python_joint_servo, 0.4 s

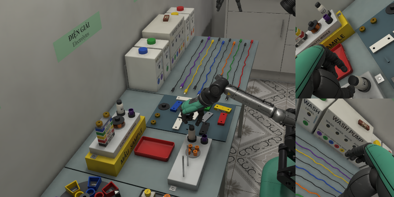R joints 130 62 -75 96 -93 97 -147, 518 -297 339, 0 0 -100, 100 0 0, 96, tips 15 -12 123, 21 106 124, 4 106 125, -13 107 122, -28 104 102. L joints 93 85 -68 100 83 -66 15, 542 437 129, 1 -2 -100, -100 2 -1, 17, tips 15 -24 124, 15 -70 125, 6 -43 71, -10 -40 62, -22 -40 56. Torso joints 184. Base. Camera 292 1412 929, 34 -76 -56, -93 -35 -8
right.servo_j([2.267, 1.083, -1.316, 1.674, -1.630, 1.698, -2.563])
right.gripper.move(0.096)
right.move_thumb(0.015, -0.012, 0.123)
right.move_index(0.021, 0.106, 0.124)
right.move_middle(0.004, 0.106, 0.125)
right.move_ring(-0.013, 0.107, 0.122)
right.move_little(-0.028, 0.104, 0.102)
left.servo_j([1.615, 1.488, -1.186, 1.744, 1.455, -1.157, 0.255])
left.gripper.move(0.017)
left.move_thumb(0.015, -0.024, 0.124)
left.move_index(0.015, -0.070, 0.125)
left.move_middle(0.006, -0.043, 0.071)
left.move_ring(-0.010, -0.040, 0.062)
left.move_little(-0.022, -0.040, 0.056)
torso.move(0.184)
base.move(0.000, 0.000, 0.000)

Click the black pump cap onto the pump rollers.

left.servo_j([1.616, 1.487, -1.185, 1.745, 1.455, -1.158, 0.256])
left.gripper.move(0.034)
left.move_thumb(0.015, -0.009, 0.126)
left.move_index(0.015, -0.085, 0.128)
left.move_middle(0.005, -0.044, 0.093)
left.move_ring(-0.010, -0.038, 0.079)
left.move_little(-0.020, -0.037, 0.064)
